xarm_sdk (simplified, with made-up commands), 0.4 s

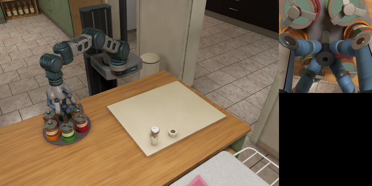R 455 -494 117, 0 0 -100, -52 -86 0, 24, tips 0 -23 155, 22 0 155, 0 21 156, -22 0 155. Base. Camera 1382 -676 847, -67 46 -58, 56 83 0
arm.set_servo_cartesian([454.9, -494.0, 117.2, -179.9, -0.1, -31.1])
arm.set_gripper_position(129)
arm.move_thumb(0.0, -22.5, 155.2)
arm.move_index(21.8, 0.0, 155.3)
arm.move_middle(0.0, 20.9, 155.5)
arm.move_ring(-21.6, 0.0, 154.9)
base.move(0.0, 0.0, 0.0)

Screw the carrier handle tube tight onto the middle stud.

arm.set_servo_cartesian([456.0, -493.9, 118.9, -180.1, -0.3, -81.4])
arm.set_gripper_position(52)
arm.move_thumb(0.0, -12.8, 150.6)
arm.move_index(5.2, 0.0, 146.5)
arm.move_middle(0.0, 3.4, 145.9)
arm.move_ring(-5.9, 0.0, 147.0)
base.move(0.1, -0.1, 0.0)
